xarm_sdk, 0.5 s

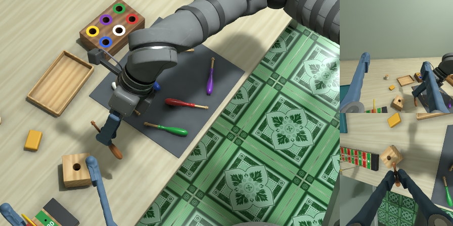R 546 -10 130, 20 41 -89, 2 -91 -41, 8. L 524 197 394, 83 -56 -7, -56 -83 1, 124. Camera 310 373 1216, 12 -40 -91, -91 -40 6
right.set_servo_cartesian([545.8, -9.6, 129.6, -155.3, -10.8, -3.7])
right.set_gripper_position(53)
left.set_servo_cartesian([524.2, 196.6, 393.9, 171.9, -86.0, -26.0])
left.set_gripper_position(850)

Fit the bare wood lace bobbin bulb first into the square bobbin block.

right.set_servo_cartesian([558.2, 9.5, 142.7, -154.3, -29.3, 10.5])
right.set_gripper_position(41)
left.set_servo_cartesian([524.3, 196.6, 393.8, 171.5, -85.9, -25.5])
